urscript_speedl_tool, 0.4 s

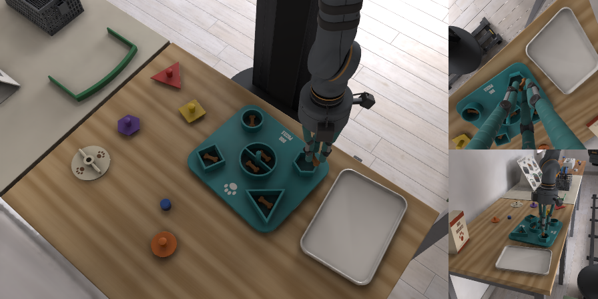R 187 902 469, 4 99 -11, 81 -10 -58, 19. Camera 996, -2 88 47, 100 2 0

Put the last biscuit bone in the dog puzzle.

speedl(in_tool([-0.005, -0.024, 0.002, 0.21, 0.14, -0.12]), a=5)
rq_move(255)
